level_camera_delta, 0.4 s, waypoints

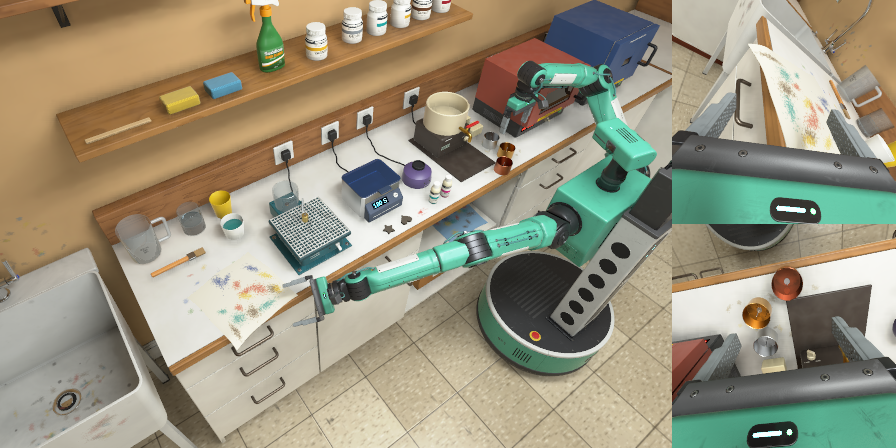R 667 1017 1378, 0 100 0, -82 0 -57, 110. L -136 1182 702, -96 22 -18, -27 -55 79, 110. Camera 2081, 0 75 66, 100 0 0

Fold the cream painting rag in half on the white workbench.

R500500500 L497550521531497477500
